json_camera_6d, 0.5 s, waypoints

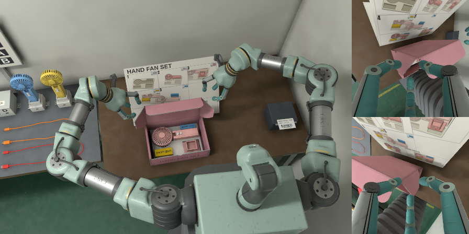R 149 -107 1440, -42 48 77, 91 29 31, 44, tips 0 -29 146, 26 15 147, -26 15 147. L -174 -40 1400, 53 26 81, 72 -65 -26, 44, tips 0 30 146, 26 -15 146, -26 -15 147. Base. Camera 2299, 0 -46 -89
{"right": {"position": [0.149, -0.107, 1.440], "rotation": [0.073, -0.829, 0.555, 0.906, 0.288, 0.310], "gripper": 0.044, "thumb": [0.000, -0.029, 0.146], "index": [0.026, 0.015, 0.147], "middle": [-0.026, 0.015, 0.147]}, "left": {"position": [-0.174, -0.040, 1.400], "rotation": [-0.454, -0.717, 0.528, 0.718, -0.646, -0.260], "gripper": 0.044, "thumb": [0.000, 0.030, 0.146], "index": [0.026, -0.015, 0.146], "middle": [-0.026, -0.015, 0.147]}, "base": [0.000, 0.000, 0.000]}

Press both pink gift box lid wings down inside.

{"right": {"position": [0.149, -0.107, 1.441], "rotation": [0.073, -0.828, 0.555, 0.906, 0.288, 0.310], "gripper": 0.044, "thumb": [0.000, -0.030, 0.146], "index": [0.026, 0.015, 0.146], "middle": [-0.027, 0.015, 0.147]}, "left": {"position": [-0.178, -0.058, 1.413], "rotation": [-0.401, -0.757, 0.516, 0.818, -0.550, -0.171], "gripper": 0.045, "thumb": [0.000, 0.030, 0.146], "index": [0.025, -0.014, 0.146], "middle": [-0.026, -0.015, 0.147]}, "base": [0.000, 0.000, 0.000]}
